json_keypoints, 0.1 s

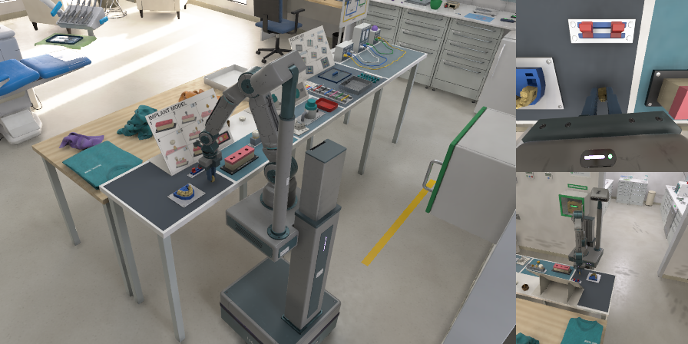R 379 118 27, 0 0 -100, 17 -98 0, 16. Base. Camera -815 1036 1179, 56 -57 -60, -70 -71 3
{"arm": {"points": [379.2, 118.6, 147.1, 375.6, 136.0, 27.0, 381.8, 100.4, 27.2]}, "base": [0.0, 0.0, 0.000]}

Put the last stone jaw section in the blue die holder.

{"arm": {"points": [379.3, 118.7, 147.7, 377.1, 128.2, 27.7, 380.6, 108.5, 27.7]}}
